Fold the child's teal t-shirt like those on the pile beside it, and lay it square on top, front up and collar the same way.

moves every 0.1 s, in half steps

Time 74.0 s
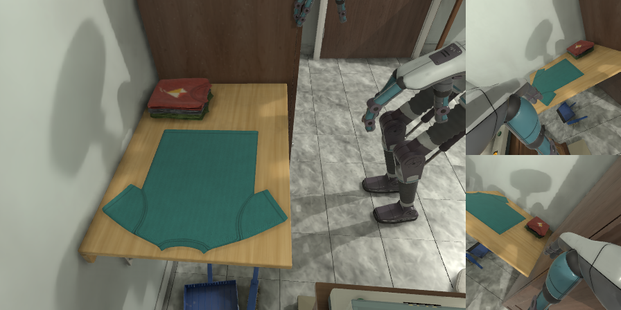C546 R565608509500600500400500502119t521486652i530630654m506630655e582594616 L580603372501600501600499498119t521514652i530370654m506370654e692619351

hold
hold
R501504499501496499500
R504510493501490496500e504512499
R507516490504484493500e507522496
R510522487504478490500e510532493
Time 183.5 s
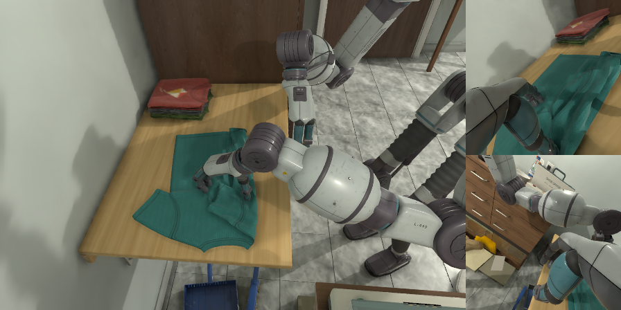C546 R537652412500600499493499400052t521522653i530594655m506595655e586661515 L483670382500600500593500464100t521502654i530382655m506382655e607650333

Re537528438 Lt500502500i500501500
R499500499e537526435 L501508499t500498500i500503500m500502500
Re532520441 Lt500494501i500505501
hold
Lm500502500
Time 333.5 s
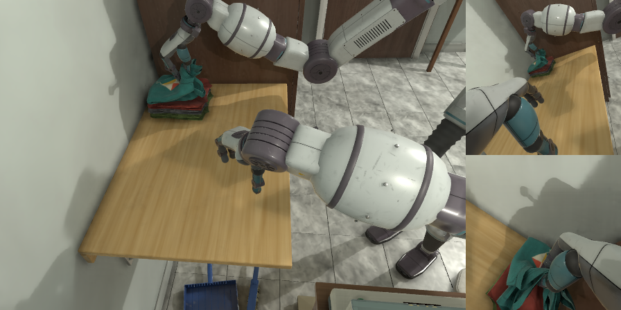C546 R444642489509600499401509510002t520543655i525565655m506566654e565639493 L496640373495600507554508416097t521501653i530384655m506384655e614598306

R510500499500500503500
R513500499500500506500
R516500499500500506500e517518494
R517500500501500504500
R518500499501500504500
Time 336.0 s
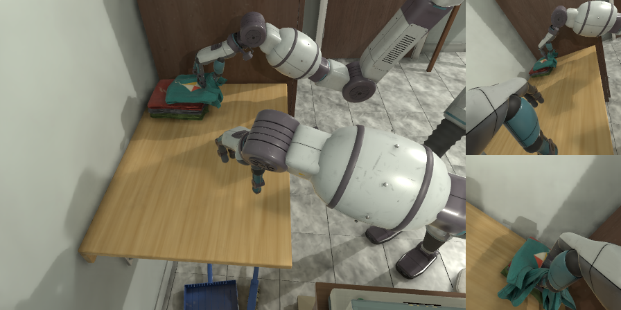C546 R465650487473596503404473510002t520543654i525565655m506566654e602662493 L496640373495600507554508416097t521501653i530384655m506384655e614598306

R504516499501500507500
R503514500500500506500
hold
R500508500
R499508499500500500500
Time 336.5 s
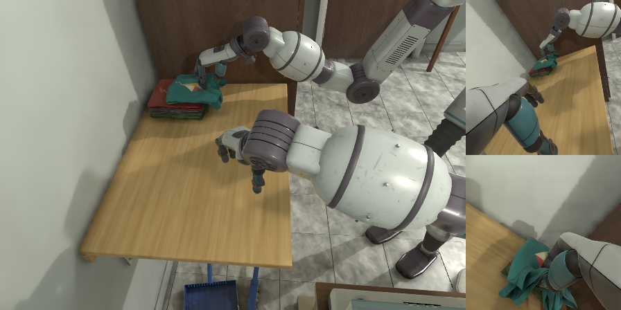C546 R465651487469595503405469510002t520543654i525565655m506566654e605664493 L496640373495600507554508416097t521501653i530384655m506384655e614598306

hold
R500506500
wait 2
R497504500
R494500500500500500500
R494498500
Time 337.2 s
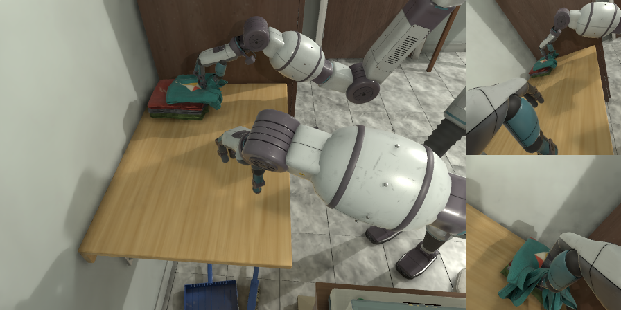C546 R465651487469595503406469510002t520543654i525565655m506566654e605664493 L496640373495600507554508416097t521501653i530384655m506384655e614598306

R494496500500500503500
R493496501
R490496501500500506500
R490496501501500507500
R490498501501500507500
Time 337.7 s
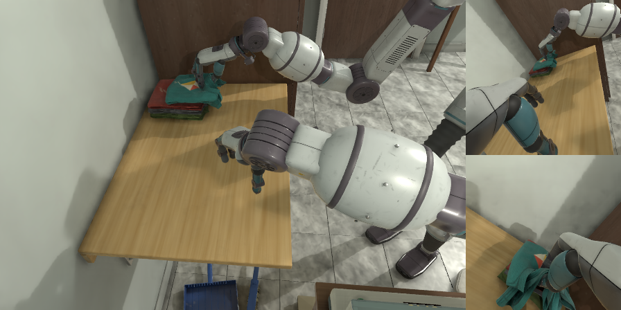C546 R463650487465594504407465510002t520543654i525565655m506566654e605664493 L496640373495600507554508416097t521501653i530384655m506384655e614598306

R487498501500500508500
R486500503500500508500
R484504501501500510500
R484504501501500510500
R484506501501500510500
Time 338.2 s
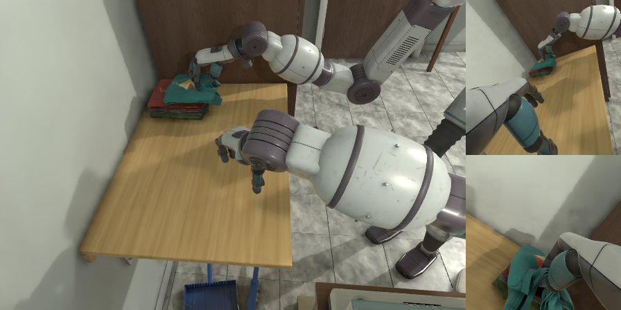C546 R459650488458591504410458509002t520543654i525565655m506567655e606664492 L496640373495600507554508416097t521501653i530384655m506384655e614598306

R483504503501500510500
R483506503501500510500
R483506503500500508500
R484506501500500508500
R484504501501500510500
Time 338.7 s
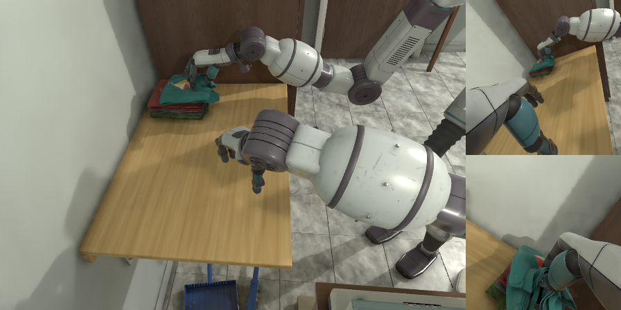C546 R455651488452587505413452509002t520544654i525566655m506567655e607665492 L496640373495600507554508416097t521501653i530384655m506384655e614598306

R484504501501500510500
R484504501501500507500
R486502503501500507500
R486502503501500507500
R487502501500500508500
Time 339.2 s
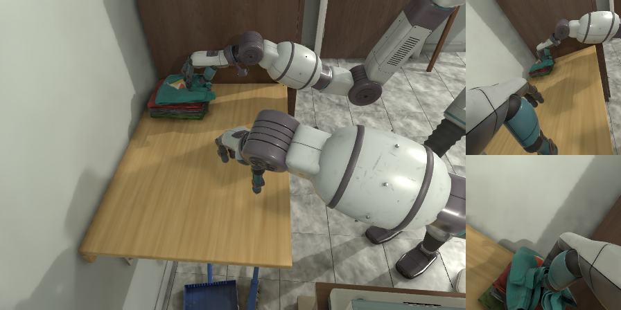C546 R451651489446584506416446509002t519544654i525566655m506567655e607665491 L496640373495600507554508416097t521501653i530384655m506384655e614598306

R487502501
R490502501500500506500
R490502501501500507500
R490502501
R492502500501500504500
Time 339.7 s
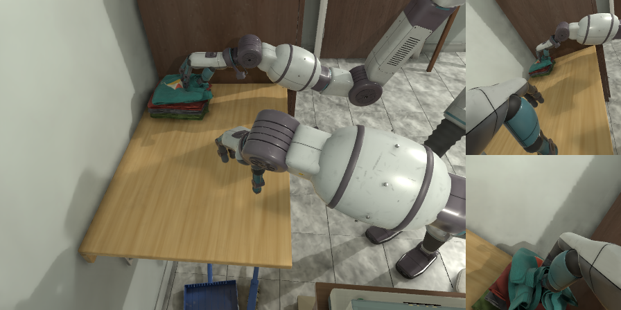C546 R448651489443582506419442508002t519544654i525566655m506567655e607665490 L496640373495600507554508416097t521501653i530384655m506384655e614598306

R494500500
hold
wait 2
R496500501
R490498501499500501500
R486496503
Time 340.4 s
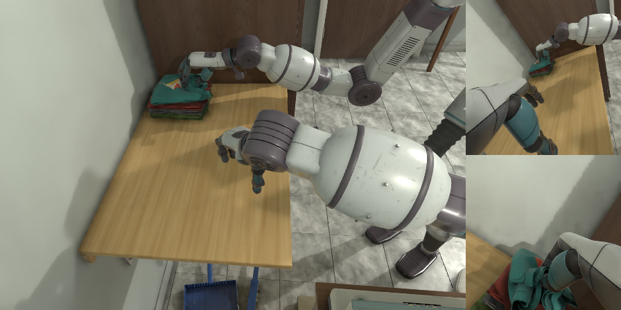C546 R448651489442581506419442508002t519544654i525566655m506567655e606665490 L496640373495600507554508416097t521501653i530384655m506384655e614598306

R484498501
R483496503
R483496503
R482496504
R480498503
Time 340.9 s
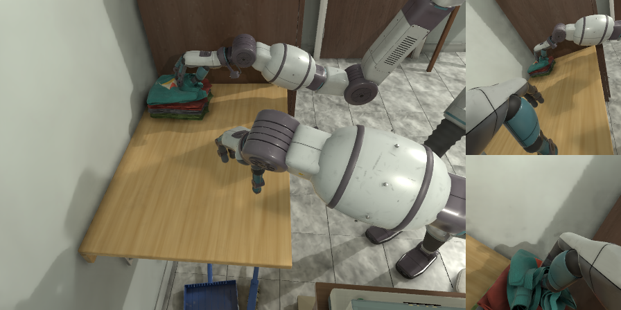C546 R444650489442581506420441509002t519544654i525566655m506567655e602663490 L496640373495600507554508416097t521501653i530384655m506384655e614598306

R482496501499500499500
R484498501500500497500
R487500501
R487500501
R492496500499498496500
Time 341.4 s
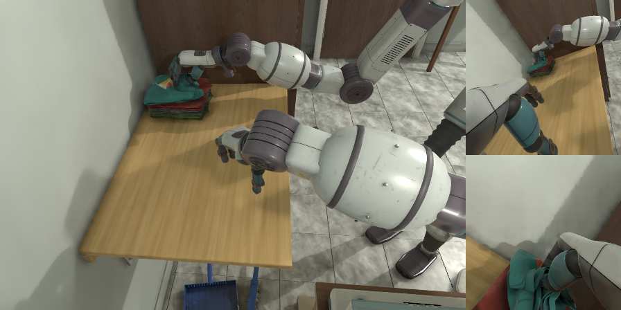C546 R439649490443582506419442509002t519544654i525566655m506567655e598661491 L496640373495600507554508416097t521501653i530384655m506384655e614598306

R494494500499498490500
R497492500499500484500
R497492500497500480500
R497490500497500477500
R496488501497500477500
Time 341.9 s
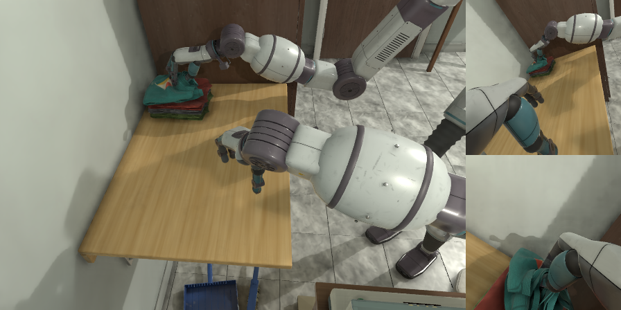C546 R439648490452588504413452509002t520544654i525566655m506567655e591658493 L496640373495600507554508416097t521501653i530384655m506384655e614598306

R496488501496500476500
R496488501497500475500
R496486501497500475500
R497490500497500475500
R496488501497500475500
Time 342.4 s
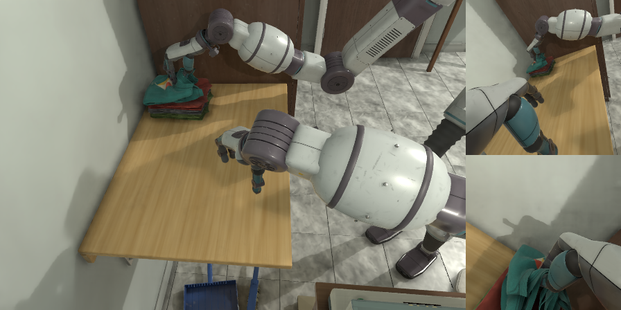C546 R439645490474596502404473510002t520544654i525565655m506566654e580651494 L496640373495600507554508416097t521501653i530384655m506384655e614598306

R496490501497500475500
R494490500497500477500
R497492500499500479500
R497492500499500482500
R497494500499500484500
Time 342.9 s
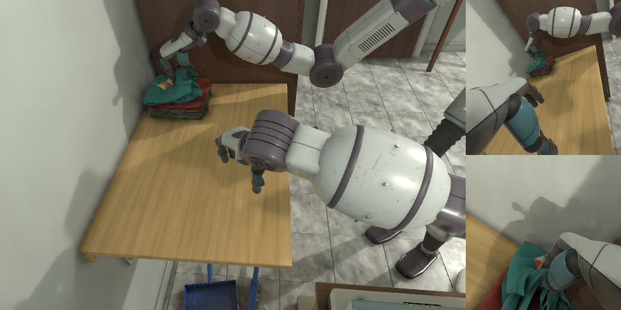C546 R439644490492600501401492510002t520543654i525565655m506566654e570643494 L496640373495600507554508416097t521501653i530384655m506384655e614598306

R497494500
hold
hold
hold
R500500500499500499500
R500500500
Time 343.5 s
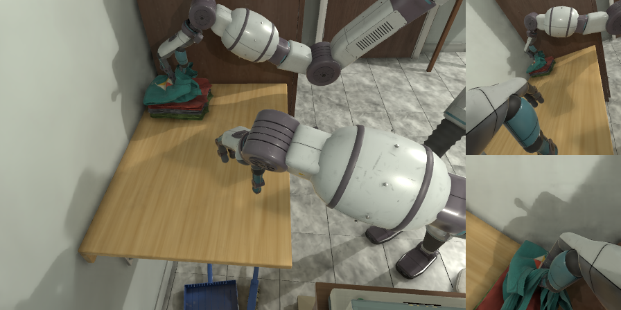C546 R439643490496600500401496510002t520543654i525565655m506566654e568642494 L496640373495600507554508416097t521501653i530384655m506384655e614598306

hold
R503500500
R506502500
R508504500500500497500
R508504500
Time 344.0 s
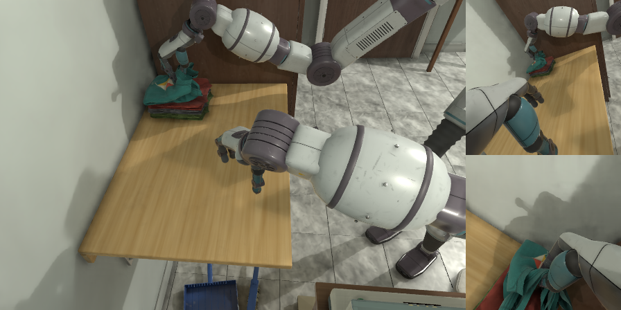C546 R440643490497600500401497510002t520543654i525565655m506566654e568642494 L496640373495600507554508416097t521501653i530384655m506384655e614598306

R510504499499500496500
R510506499499500496500
R511506500
R511508500501500496500
R511508500
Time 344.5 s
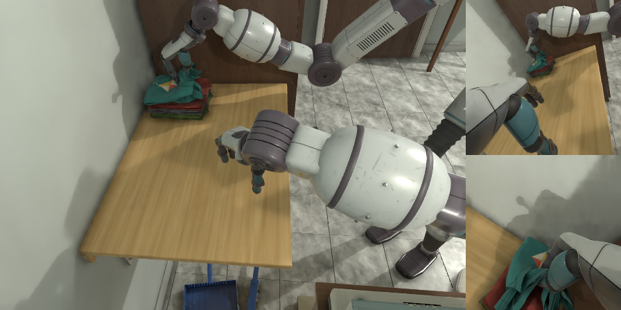C546 R442645490500600500401500510002t520543654i525565655m506566654e569643494 L496640373495600507554508416097t521501653i530384655m506384655e614598306

R508508500
R508510500
R508510500
R508510500
R508510500
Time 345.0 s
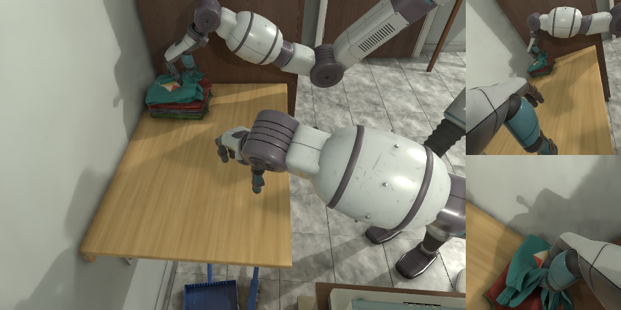C546 R444647490500600500401500510002t520543654i525565655m506566654e571644494 L496640373495600507554508416097t521501653i530384655m506384655e614598306

R507510499
R507510499
R507508499
R506506500
hold
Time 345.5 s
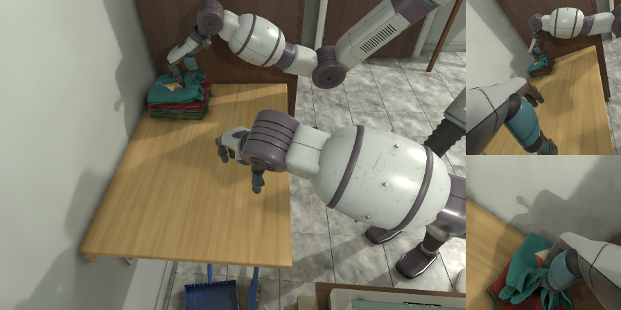C546 R446649490500600500401500510002t520543654i525565655m506566654e573646494 L496640373495600507554508416097t521501653i530384655m506384655e614598306

R501502499
hold
hold
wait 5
R500502500
R500504500
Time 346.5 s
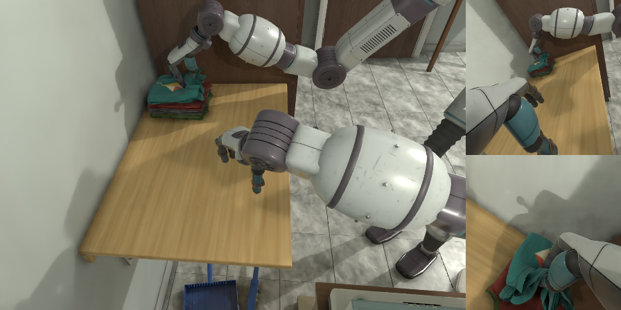C546 R446649490500600500401500510002t520543654i525565655m506566654e573646494 L496640373495600507554508416097t521501653i530384655m506384655e614598306

R500506500
R501506499t504528490i504483493m500494497
R504504499t503518495i504491497m500497499
R507502499t501505498i503504500m500503500
R507500499t500506498i500501499m500500501
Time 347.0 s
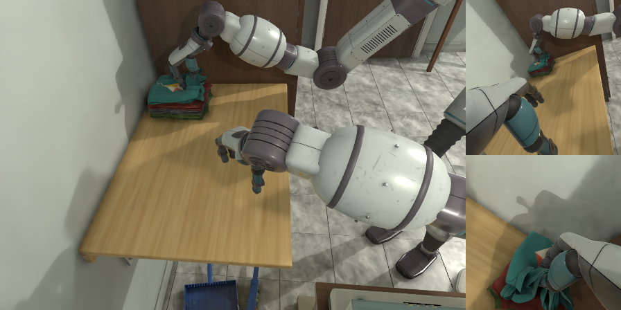C546 R447650490500600500401500510004t521543655i530567656m506568655e574647494 L496640373495600507554508416097t521501653i530384655m506384655e614598306

R506500500t500504498i500505499m500503500
R506500500t500505499i501501499m500500499
R506502500t500502499i501504499m500504499
R507502499t500502498i500501498m500502499
R507502499t500498498i500504498m500505499
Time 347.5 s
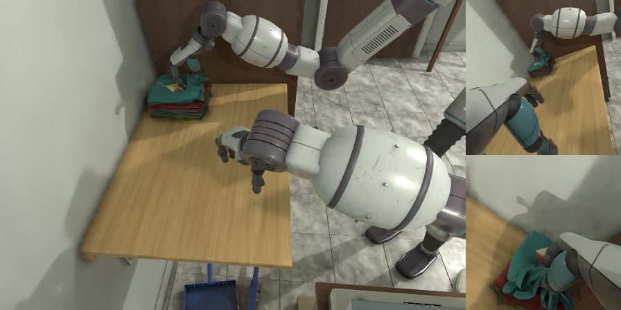C546 R449650489500600500401500510007t521545653i530573654m506573654e575647495 L496640373495600507554508416097t521501653i530384655m506384655e614598306

R507500499t500499499i500502499m500503500
R506500500t500494500i500505500m500506500
R506500500t500494500i500506500m500506500e503504492
R506500500t500491501i500509501m500509500e503504492
R504498499t500495501e504502496
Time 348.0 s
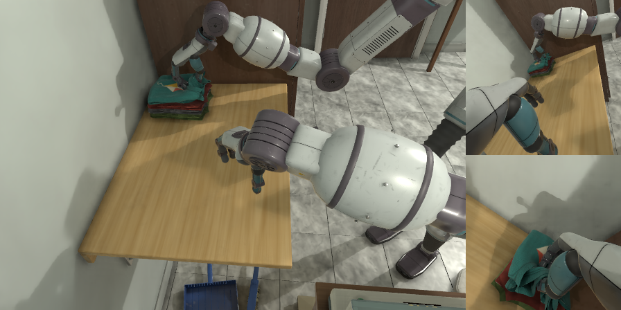C546 R450650489500600500401500510025t521537653i530582654m506582654e576648493 L496640373495600507554508416097t521501653i530384655m506384655e614598306

R506500500t500494501i500508501m499509501
R506500500
R506502500t500494500i499508500m500508500
R506500500t500497500i499504500m500505500
R507502499t500494500i500506500m500506500
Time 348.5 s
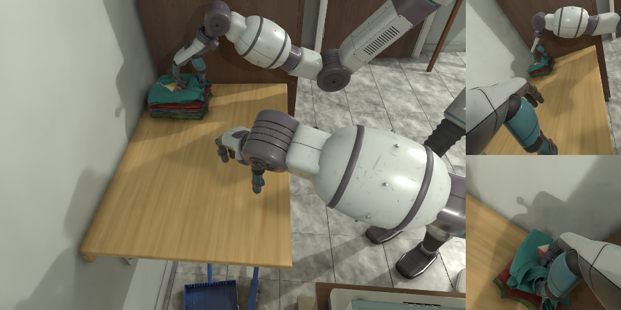C546 R452650489500600500401500510041t521530653i529591654m505592654e577649494 L496640373495600507554508416097t521501653i530384655m506384655e614598307

R507502499i500504500m500504500
R507500499t501493500i500507500m500506500
R506500500t501496500i500504500
R506500500t500494500i500506500m501506500
R506502500t500496500
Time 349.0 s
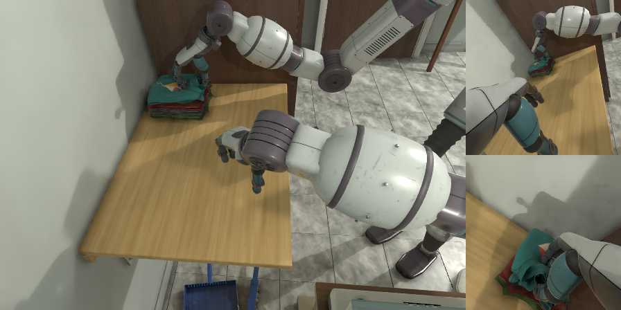C546 R453650489500600500401500510056t521523653i529599654m506599654e579650494 L496640373495600507554508416097t521501653i530384655m506384655e614598307

R506502500t500494500i501506500m500506500
R506502497t500496500m500504500
R506500497t500494500i501506500m500506500
R504500499t500497500i500504500m500503500
R506500500t500494500i500506500m500506500
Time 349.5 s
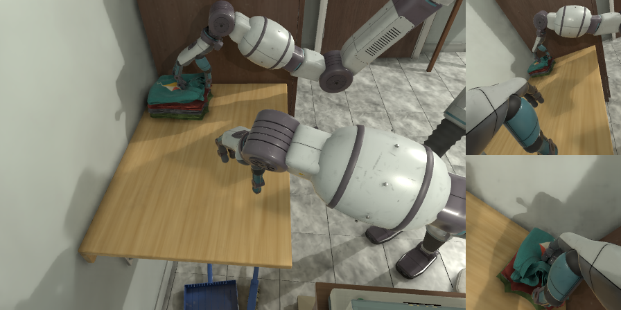C546 R455650489500600500401500510069t521516653i530605654m506605654e580651494 L496640373495600507554508416097t521501653i530384655m506384655e614598307

R506500500t500497500i500503500m500503500
R506500500t500494500i500506500m500506500
R506500500t500497500i500503500m500503500
R507502499t500494500i500505500m500506500
R507502499t500497500i500503500m499503501
